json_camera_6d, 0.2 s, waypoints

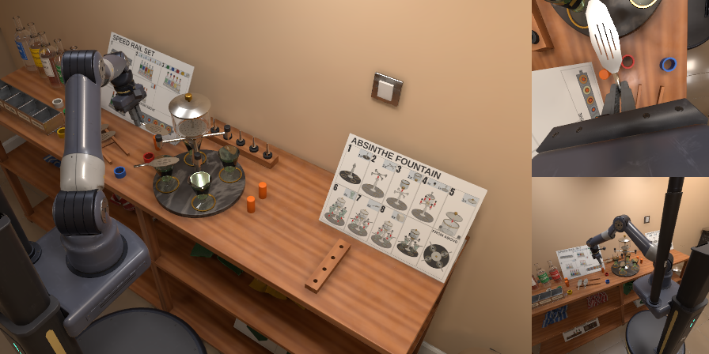R -440 -192 1810, 18 76 62, -51 61 -61, 7. Base. Camera 1290, 0 -71 -71
{"arm": {"position": [-0.440, -0.192, 1.810], "rotation": [0.842, 0.205, -0.499, -0.508, 0.612, -0.606], "gripper": 0.007}, "base": [0.000, 0.000, 0.000]}

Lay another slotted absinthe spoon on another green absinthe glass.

{"arm": {"position": [-0.375, -0.202, 1.815], "rotation": [0.649, 0.369, -0.665, -0.748, 0.472, -0.467], "gripper": 0.000}, "base": [0.000, 0.000, 0.000]}
